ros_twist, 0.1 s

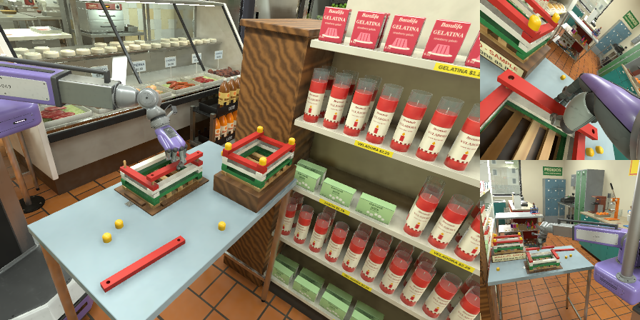R 728 237 131, 0 1 -100, 96 -28 0, 19, tips 14 29 122, 23 62 123, 6 63 123, -8 28 65, -17 31 57. Base. Camera 1211 -476 656, -29 81 -50, 92 39 9

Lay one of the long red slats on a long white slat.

twist: {linear: {x: 0.001, y: 0.003, z: -0.054}, angular: {x: 0.00, y: 0.00, z: 0.00}}
gripper: {position: 0.005}
thumb: {thumb_x: 0.000, thumb_y: 0.000, thumb_z: 0.000}
index: {index_x: 0.000, index_y: 0.000, index_z: 0.000}
middle: {middle_x: 0.000, middle_y: 0.000, middle_z: 0.000}
ring: {ring_x: 0.000, ring_y: 0.000, ring_z: 0.000}
little: {little_x: 0.000, little_y: 0.000, little_z: 0.000}
cmd_vel: {linear: {x: 0.000, y: 0.000}, angular: {z: 0.00}}
